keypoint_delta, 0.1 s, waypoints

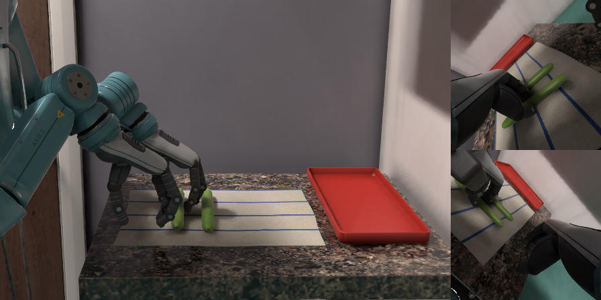R -122 382 993, -1 100 0, 99 1 15, 41, tips 15 19 124, 21 75 125, 4 74 125. L -78 426 1169, 3 100 0, -100 3 -6, 16, tips 15 -29 124, 21 -61 125, 4 -61 125. Base. Camera 518, 0 27 96, 100 -1 0

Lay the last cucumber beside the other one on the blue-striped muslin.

R500500500495501499504501501t500500500i500500500m500501500 L498501500517500501490501500t500499500i500500500 B500500500
